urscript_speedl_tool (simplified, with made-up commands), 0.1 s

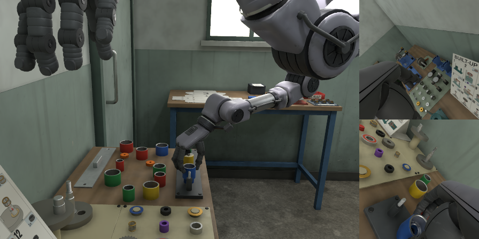R 38 419 904, -3 100 1, -91 -2 -41, 35, tips 15 19 124, 22 68 125, 5 69 125, -12 43 56, -28 40 51. L -97 19 296, 0 100 0, 22 0 98, 96, tips 15 12 123, 26 -105 124, 5 -106 125, -16 -106 122, -40 -102 103. Base. Camera 484, 1 27 96, 100 -2 0

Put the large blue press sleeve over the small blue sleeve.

right: speedl(in_tool([0.001, 0.001, 0.051, 0.00, 0.00, 0.00]), a=5)
right: rq_move(202)
right: set_thumb([-0.020, -0.148, 0.065])
right: set_index([0.010, 0.080, 0.030])
right: set_middle([0.000, 0.075, 0.035])
right: set_ring([0.000, 0.000, 0.000])
right: set_little([0.000, 0.000, 0.000])
left: speedl(in_tool([0.000, 0.000, 0.000, 0.00, 0.00, 0.00]), a=5)
left: rq_move(0)
left: set_thumb([0.000, 0.000, 0.000])
left: set_index([0.000, 0.000, 0.000])
left: set_middle([0.000, 0.000, 0.000])
left: set_ring([0.000, 0.000, 0.000])
left: set_little([0.000, 0.000, 0.000])
set_base([0.000, 0.000, 0.00])
